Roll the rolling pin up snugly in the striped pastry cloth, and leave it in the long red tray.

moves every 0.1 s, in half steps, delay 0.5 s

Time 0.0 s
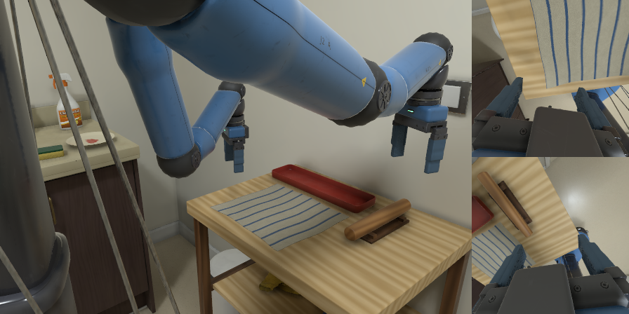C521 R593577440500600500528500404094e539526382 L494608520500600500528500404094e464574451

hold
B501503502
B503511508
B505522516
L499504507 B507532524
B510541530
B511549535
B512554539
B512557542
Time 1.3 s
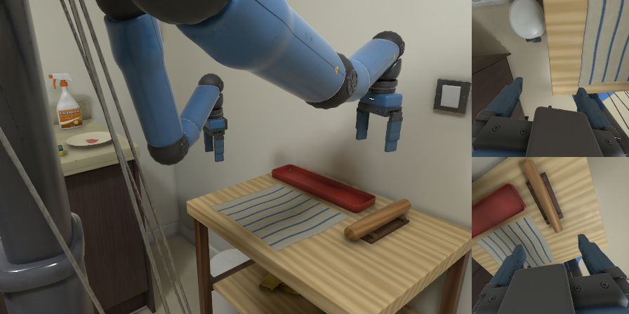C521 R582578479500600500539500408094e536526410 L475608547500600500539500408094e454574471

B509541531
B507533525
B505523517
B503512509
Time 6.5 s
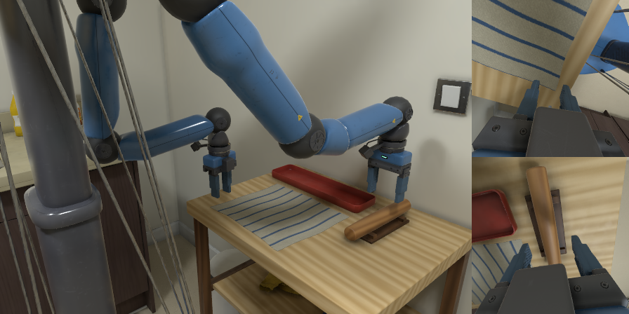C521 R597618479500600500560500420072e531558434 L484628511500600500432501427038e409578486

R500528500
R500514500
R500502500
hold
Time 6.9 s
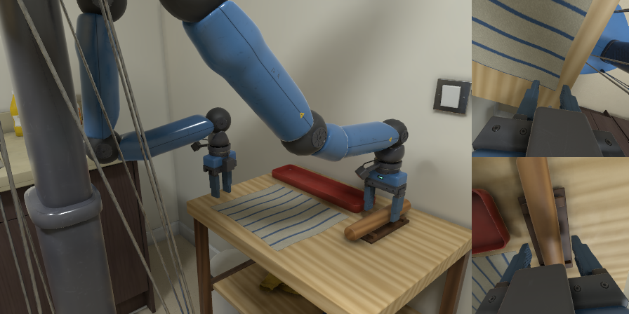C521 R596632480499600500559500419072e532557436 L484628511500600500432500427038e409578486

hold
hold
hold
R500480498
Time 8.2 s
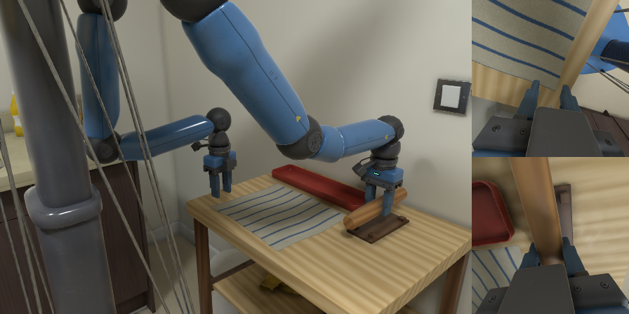C521 R591627481500600500566500425040e526561434 L484628512500600500431500428038e409578486

R443502515500466500500 L498498498500504500500
R445502517500466500500 L498500500500504500500
R445504517500466502500 L498500500500506500500
R445504517500464502500
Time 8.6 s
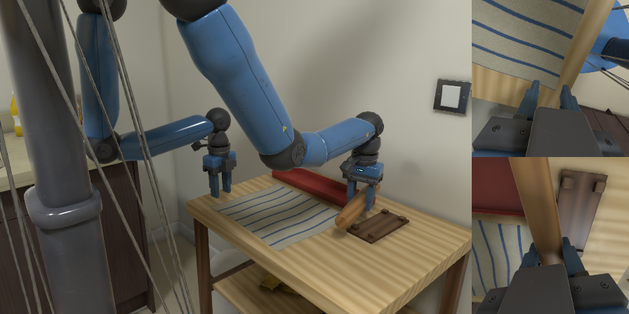C521 R581627485500600500582500443040e519565433 L484628512500600500429500430038e408578486

R445502517500464500500 L500500500500504500500
R443502515500466500500 L500500500500504500500
R443502515500466500500 L498498500500504500500
R445502517500466500500 L498498500500504500500
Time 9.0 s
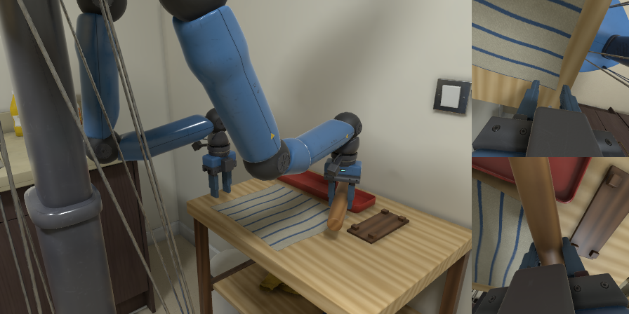C521 R568628488501600500594500467040e512569431 L484628512500600500427500432038e408578486

R445502517500466500500 L498500500500504500500
R443504515500466502500 L500500500500504500500
R445504517500466502500 L500500500500504500500
R445502515500466500500 L500500500500504500500
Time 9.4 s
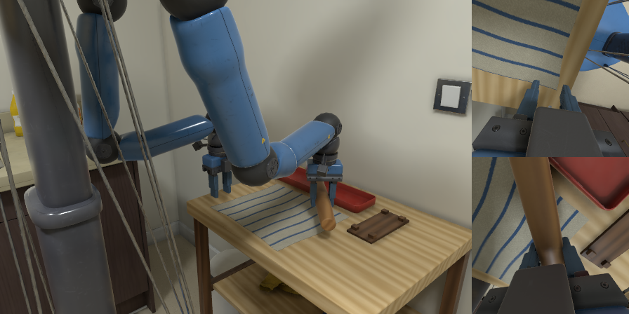C521 R554629492500600500600500497040e504572429 L484628512500600500424500435038e408578486

R445502515500466500500 L498500500500504500500
R445502517500466500500 L498498500500506500500
R445502517500466500500
R449502514500468500500 L500500500500504500500
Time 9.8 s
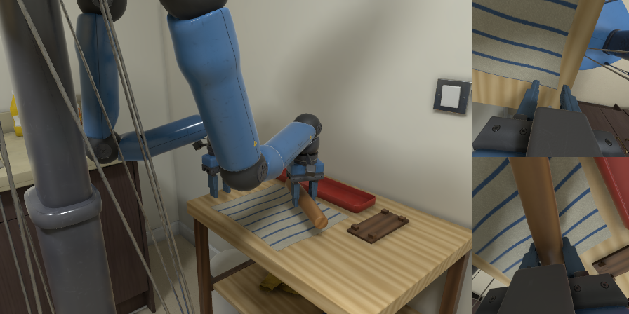C521 R543630496500600500598500520040e500573429 L483628512500600500422500437038e408578486

R469502509500480502500
hold
hold
hold
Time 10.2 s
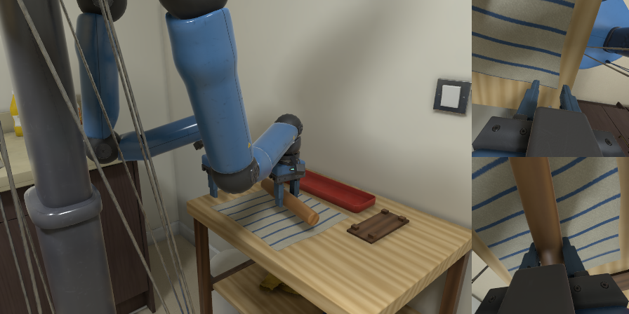C521 R531631499500600500589500545040e495574428 L483628512500600500420500440038e408578486

hold
hold
L498498498
hold
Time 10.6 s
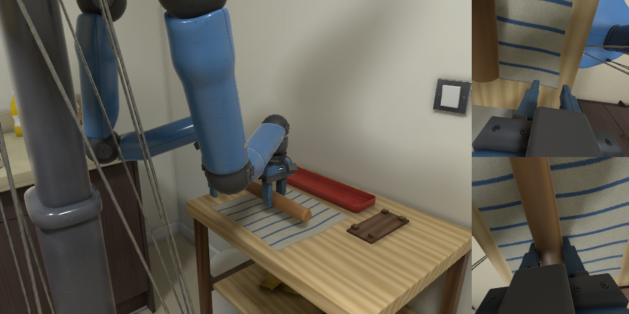C521 R524631501500600500581501559040e493574428 L483628512500600500419500442038e408578486

L498500498
hold
hold
hold
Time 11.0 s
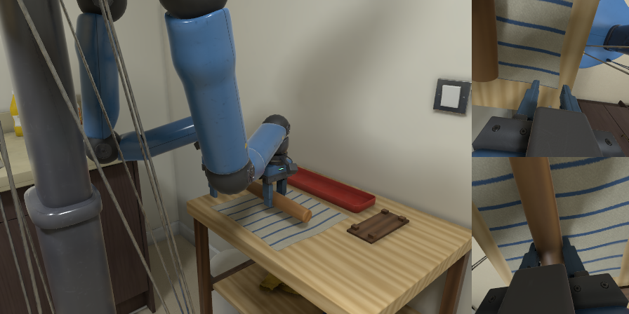C521 R524631501499600500581501559040e493574428 L483628512500600500419500442038e408578486

R498512502
R496528504
R496534504
R496532504
R498518502
hold
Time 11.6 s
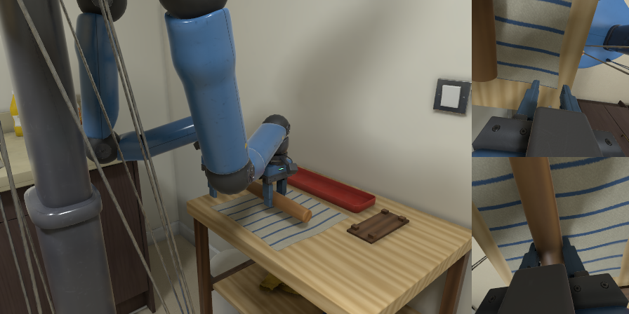C521 R524631501499600500581501559040e493574428 L483628512500600500419500442038e408578486

hold
hold
hold
R498500498500500500516
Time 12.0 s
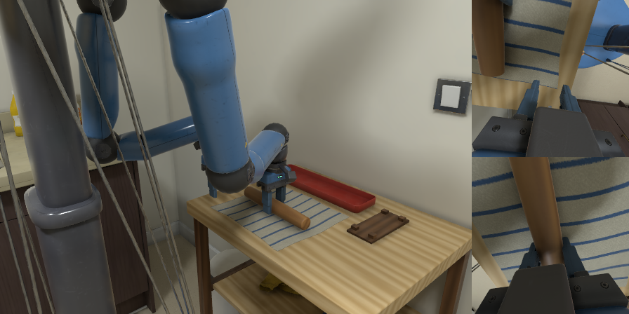C521 R523639502499600499581501559040e494574429 L483628512500600500419500442038e408578486

hold
R500500500
hold
R500496500
R500480500
R500462498
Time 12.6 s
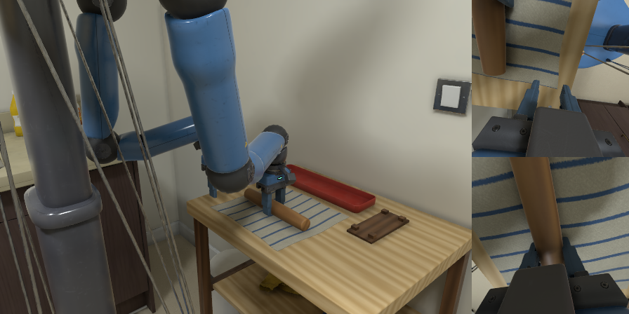C521 R523639502500600500581501559040e494574429 L483628512500600500419500442038e408578486

R497448492 L500500498
R494446480500500500483 L502502496
R490464453 L507506487
R483488421 L514512479
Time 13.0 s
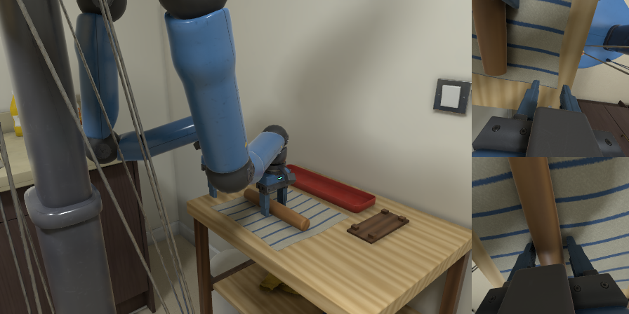C521 R523638502500600500581501559056e493574429 L483628512500600500419500442038e408578486

R480500405 L516514477
R480504405 L514514477
R478510412 L514516477
R479522421 L512522479
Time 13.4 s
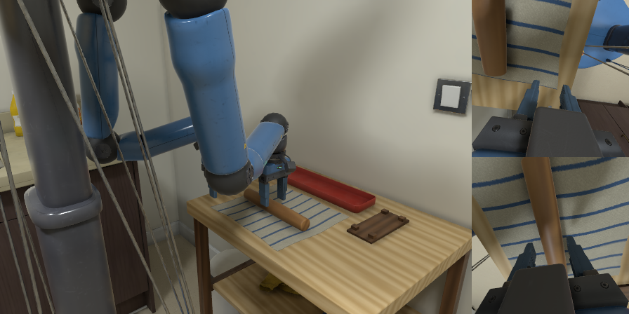C521 R523629500500600500581500559056e493575427 L483628511500600500419500442038e408578486

R485540445 L507530485
R489552467 L503536492
R492552483 L502532496
R493542491 L502524498
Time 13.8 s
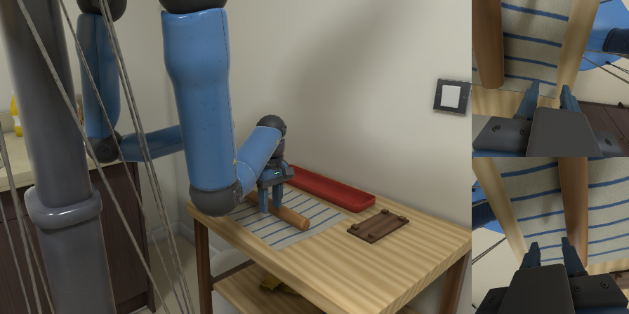C521 R518628479500600500581500559039e484578405 L487632506500600500419500442038e410578487

R498522496 L500514498
R500506498 L498506498
hold
hold
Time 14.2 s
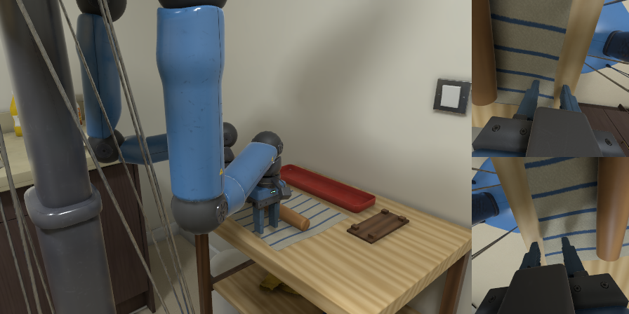C521 R515637468500600500581500559039e480578396 L488639503500600500419500442038e410578488

hold
L498504500
hold
hold
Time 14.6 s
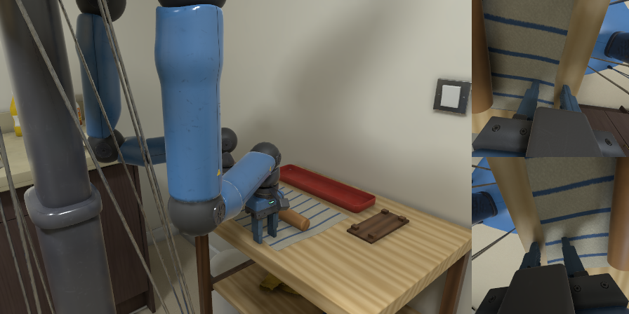C521 R515640468500600500581499559040e480578396 L488640503501600501419501441039e410578488

R496506494498500502490 L496504498498500500490
R489506491 L489504493
R485506487498500502460 L483504489500500502461
R483506485 L481504488
R485506487 L485502489
hold
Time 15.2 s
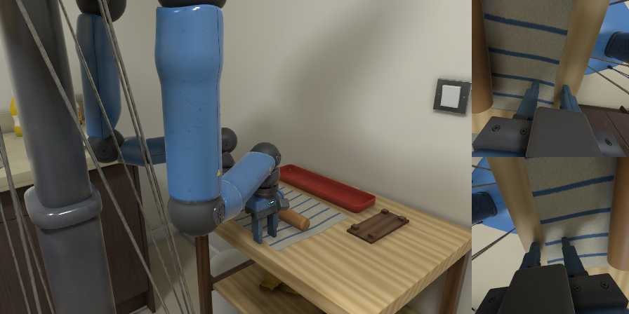C521 R514640467500600501581499559040e479578395 L488640503501600500419501441039e409578488

R496506496
hold
hold
L496504500
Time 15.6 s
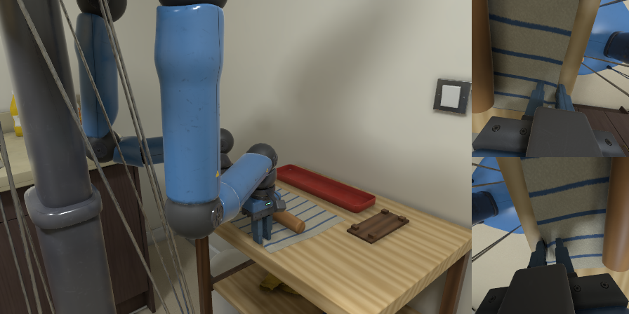C521 R512640466500600501581499559013e478578393 L486640501501600501419501441016e407578488

hold
hold
R504488502 L500486504
R508470505 L507468507
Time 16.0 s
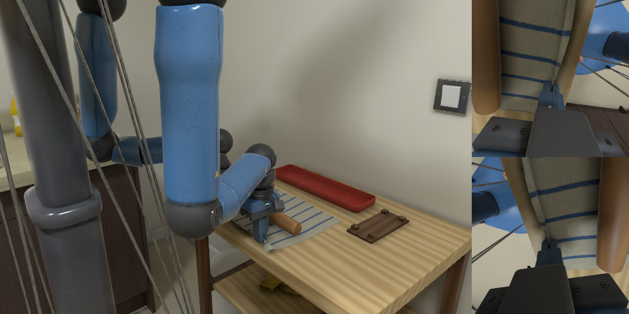C521 R511640465500600500581500559002e478578392 L485640500501600500419501442002e406578487

R519456512 L517456515498500502500
R528452520498500502500 L526452520498500504500
R536456525496500504500 L534454527498500504500
R543462530494500504500 L541462531497500506500
R547470534495500506500 L547472534495500508500
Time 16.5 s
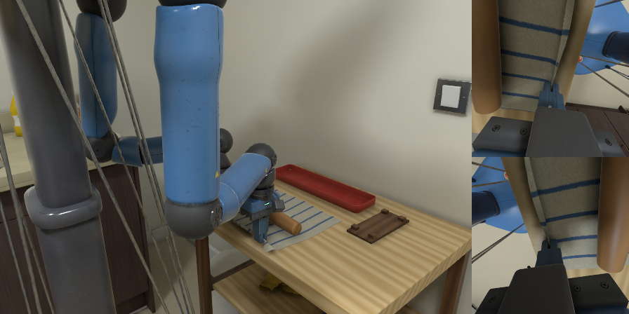C521 R512639465500600500581500559002e478578393 L485639500501600500419501442002e406578487

R549480534495500506500 L549480538495500508500
R547490532495500506500 L547490536497500506500
R543498530495500506500 L543498532497500506500
R541504529495500506500 L539504529495500506500
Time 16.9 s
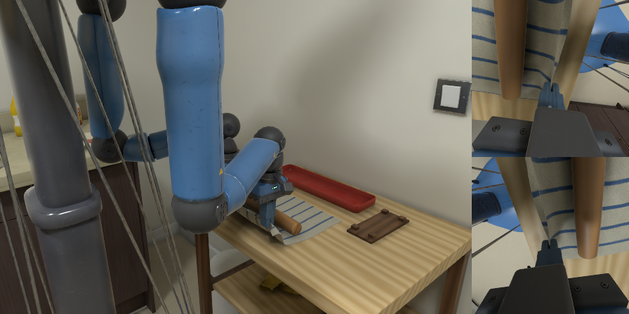C521 R517630469498600499581502559002e481578400 L491629504499600499419498442002e414578488

R536508527494500504500 L537508529495500506500
R532514523496500504500 L534514525497500506500
R530518520496500504500 L530518522499498506500
R525520516496500504500 L524520518498500504500
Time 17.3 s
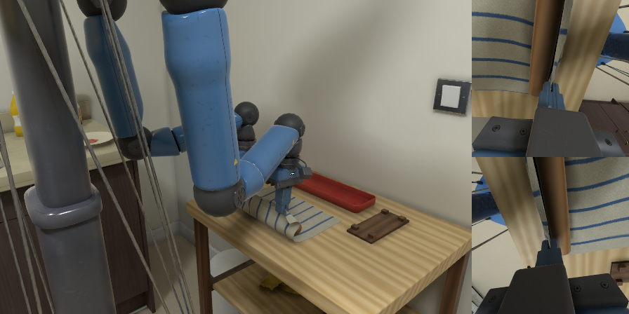C521 R529625478491599494581510558002e492577416 L503625513492600494419490442002e433577494

R521520514496500504500 L521520516498500504500
R517520513496500504500 L519520514496500504500
R515518511498500504516 L515518513498500504516
R511512507 L509512507
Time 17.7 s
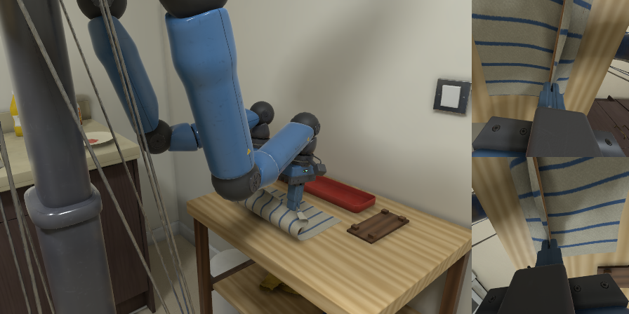C521 R536627483488599491580515558002e497575423 L510627518488599491420485442002e442575498

L502504502500500500500
hold
hold
hold
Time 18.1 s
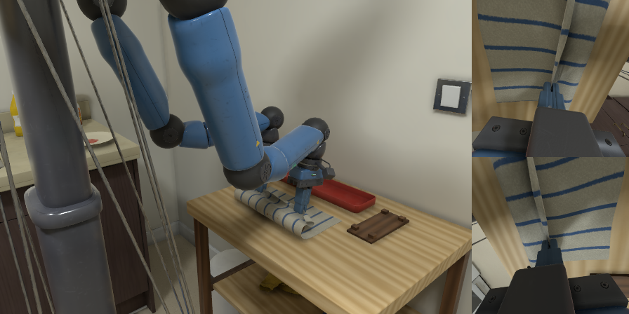C521 R541632487483598488579521557002e504571430 L516632522484598488421480443002e451572502

R500496500 L500496500
R502484504502500496500 L504484502502500498500
R504470504503500494500 L504470504503500494500
R500462500505500492500 L498462498507500489500
